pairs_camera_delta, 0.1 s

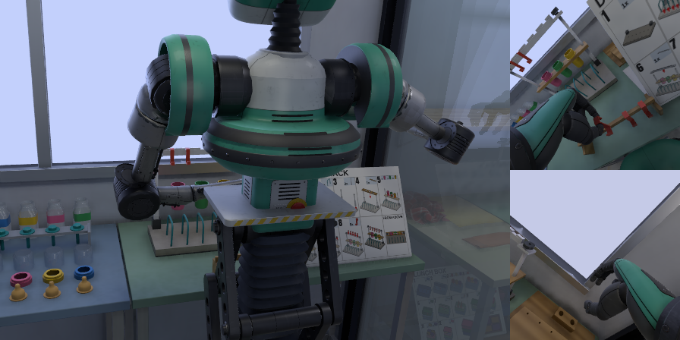R 191 -132 1650, -26 75 61, -42 -66 63, 38, tips 15 20 124, 24 73 126, 7 73 125, -9 40 66, -21 39 60. L 1 180 1405, -7 95 31, 32 32 -89, 4, tips 15 -32 124, 16 -58 126, 7 -44 65, -10 -42 57, -22 -41 52. Base. Camera 724, 6 -95 -31

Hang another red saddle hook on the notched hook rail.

R: position x=+0 y=+0 z=+1 grip=+1 thumb thumb_x=+0 thumb_y=+0 thumb_z=+0 middle middle_x=+0 middle_y=+1 middle_z=+0 ring ring_x=+0 ring_y=+0 ring_z=+0 little little_x=+0 little_y=+0 little_z=+0 | L: position x=-16 y=-28 z=+17 rotation rx=-0.1 ry=+0.1 rz=-0.3 grip=-4 thumb thumb_x=+0 thumb_y=-7 thumb_z=-2 index index_x=+1 index_y=+9 index_z=-3 middle middle_x=+0 middle_y=+0 middle_z=+0 ring ring_x=+0 ring_y=+0 ring_z=+0 little little_x=+0 little_y=+0 little_z=+0 | base forward=+0 left=+0 turn_left=+0.0
